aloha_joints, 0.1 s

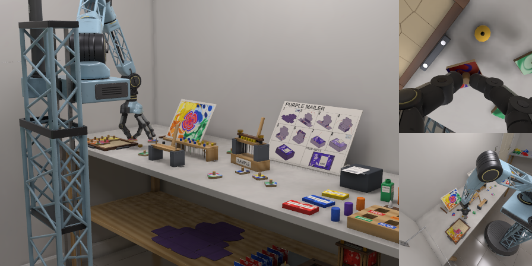R joints -60 55 -20 112 50 22 48, 482 404 78, 0 0 -100, 67 -74 0, 7, tips 0 -16 176, 30 105 172, 0 15 178, -30 103 172. Torso joints 680. Camera -823 -1824 583, 61 77 -19, 79 -62 0
[-1.052, 0.961, -0.351, 1.960, 0.877, 0.380, 0.842, 0.04, 0.000, -0.016, 0.176, 0.030, 0.105, 0.172, 0.000, 0.015, 0.178, -0.030, 0.103, 0.172, 0.680]

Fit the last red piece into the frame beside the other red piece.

[-1.063, 0.971, -0.308, 1.887, 0.712, 0.397, 0.605, 0.00, 0.000, -0.008, 0.173, 0.030, 0.100, 0.175, 0.000, 0.003, 0.173, -0.030, 0.096, 0.176, 0.680]
